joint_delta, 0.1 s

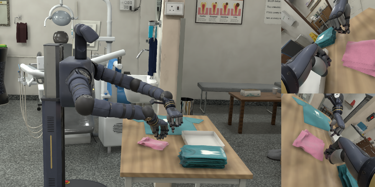R joints 53 76 -67 102 -61 40 126, 504 -294 78, 13 21 -97, 52 82 24, 0, tips 13 42 123, 22 50 126, 4 50 125, -12 51 121, -28 53 109. L joints 71 6 -81 65 -93 38 158, 599 -161 75, 8 -25 -97, -31 91 -26, 0, tips 21 -44 80, 17 -47 124, 6 -44 74, -10 -40 66, -23 -39 60. Torso joints 556. Base. Camera 378 -2135 705, 1 98 -21, 100 -1 3

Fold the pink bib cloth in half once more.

R500500500500499500501500t501501500i500499499m500500499r500500500l500500500 L485535505549503488491500t500500500i500500500m500500500r500500500l500500501
